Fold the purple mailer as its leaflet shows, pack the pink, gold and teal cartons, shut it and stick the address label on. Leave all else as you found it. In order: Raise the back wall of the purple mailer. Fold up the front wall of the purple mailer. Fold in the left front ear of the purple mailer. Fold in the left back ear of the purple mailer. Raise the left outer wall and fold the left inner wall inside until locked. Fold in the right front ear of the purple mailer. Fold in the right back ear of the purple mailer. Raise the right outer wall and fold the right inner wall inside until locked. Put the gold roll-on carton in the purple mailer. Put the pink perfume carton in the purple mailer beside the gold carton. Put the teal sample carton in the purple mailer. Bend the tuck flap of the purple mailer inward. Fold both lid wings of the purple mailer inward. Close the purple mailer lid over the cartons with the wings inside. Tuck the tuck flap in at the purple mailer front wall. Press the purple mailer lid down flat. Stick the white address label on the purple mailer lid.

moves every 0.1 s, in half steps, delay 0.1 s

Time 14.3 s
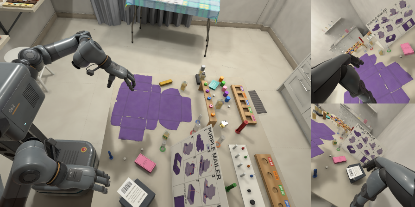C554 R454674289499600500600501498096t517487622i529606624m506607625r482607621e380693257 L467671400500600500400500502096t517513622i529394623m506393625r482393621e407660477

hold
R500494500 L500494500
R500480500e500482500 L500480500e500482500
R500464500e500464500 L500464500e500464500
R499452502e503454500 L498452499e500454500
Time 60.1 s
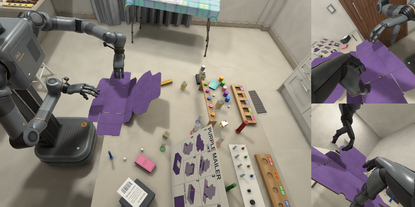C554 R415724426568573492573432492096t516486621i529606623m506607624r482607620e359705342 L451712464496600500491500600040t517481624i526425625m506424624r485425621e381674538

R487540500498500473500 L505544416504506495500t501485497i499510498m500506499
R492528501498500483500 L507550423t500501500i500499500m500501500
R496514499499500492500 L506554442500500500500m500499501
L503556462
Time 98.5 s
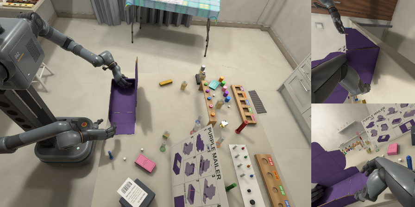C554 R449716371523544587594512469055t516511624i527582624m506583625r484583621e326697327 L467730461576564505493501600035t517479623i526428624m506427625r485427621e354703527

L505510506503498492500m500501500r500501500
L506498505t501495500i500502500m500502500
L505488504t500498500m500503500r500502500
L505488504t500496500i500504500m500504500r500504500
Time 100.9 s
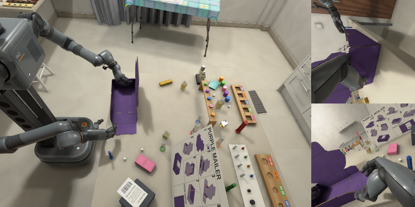C554 R449717371523544587594512469055t516511624i527582624m506583625r484583621e324697327 L468728462578562506492500600003t517460621i525440624m506440624r486440621e354703527

R439498482500510500500 L472500474498518499500t502482492i499512495m500506497
R433500480500512500500 L470500473500520500500t502483493r500503499
R436500482500510500500 L470500473500520500500i499511496
R451500486500508500500 L478500479500516500500t502484494m500506498
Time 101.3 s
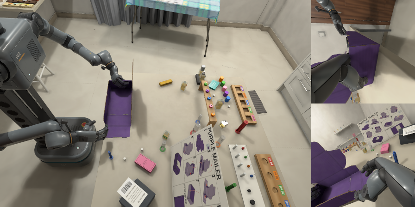C554 R439716368528544585592512463055t516511624i527582624m506583625r484583621e310694330 L463728457578562498503500600004t518460621i525440624m506440624r486441621e354701531

R467500491500506500500 L486500485500510500500t501488495i499508497m500504498r500502499
R484500495 L494500491500502500500t500496498i500503499m500501499r500501500
R496500499 L500498497500496500500t500501500i500499500m500499500r500499500
L500498500500492500500i500499500m500499500r500499500
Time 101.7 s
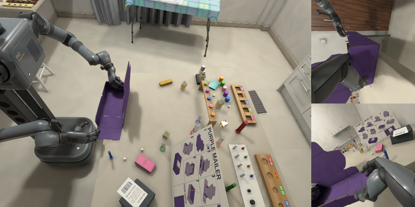C554 R429716365534545583590512457055t516511624i527582624m506583625r484583621e301691333 L459728453578562491512500599005t518461622i525440624m506440624r486441621e355699533

L498498499498492499500i500499500m500499500r500499500
L498500499500492500500t500501500i500499500m500499500r500498500
L500500500499492502500t500502500i500497500m500497500r500497500
L500498500501494508500t500510500i501492500m500494500r499492500
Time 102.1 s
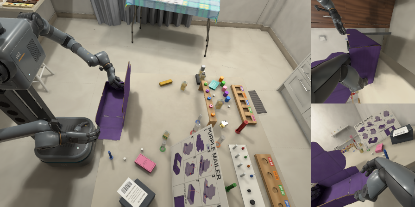C554 R429716365533544583590512458055t516511624i527582624m506583625r484583621e301691333 L459727453578562495507500600009t518463622i525438624m506438624r486439621e353702530

L498496499504496515500t499508501i500496500m500497500r500496500
L497492498506496525500t499511501i501492500m500493500r499492500
L496490499508494533500t499506501i500497500m500497500r500497500e543490492
L497488500509494539500t500510501i501491501m500492501r499492500e553486489
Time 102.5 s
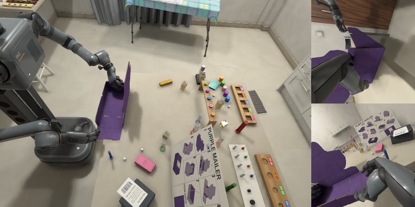C554 R429716365533544583590512458055t516511624i527582624m506583625r484583621e301691333 L458727453571570499503498600023t517472623i525432624m506433624r486433621e356701529

L497488500507494540500t500504501i500498501m500497501r500498500
L497488498510494537500t500508500i501494500m500493500r499493500
L497492498511494533500t500502500i500499500m500498500r500498500
L498494493511494528500t500507500i501494500m500493500r499493500
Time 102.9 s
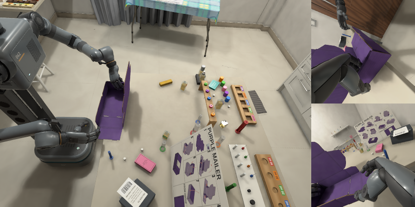C554 R429716365533545583590512458055t516511624i527582624m506583625r484583621e301691333 L457725453551586506500493600036t517479624i526425625m506427625r485427621e368698526

L497496490512494527500t500502500i500499500m500498500r500498500
L497496490512496524500t500507500i501494500m500493500r499493500
L497498490513496522500t500502500i500499500m500499500r500499500
L497498490513494522500t500507500i501493500m500494500r499494500
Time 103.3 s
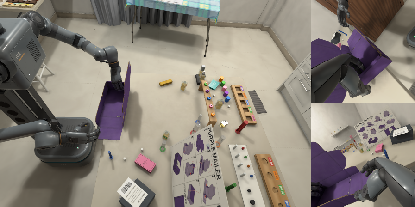C554 R429716365533545583590512458055t516511624i527582624m506583625r484583621e301691333 L455725452532593516499483599046t517484624i526422625m506422625r485422621e377694522

L497498490513494522500t500502500i500498500m500499500r500499500
L496498489512496521500t500507500i501493500m500493500r499493500
L497498490512496521500t500502500i500498500m500498500r500498500
L497500490510496520500t500507500i501493500m500493500r499493500
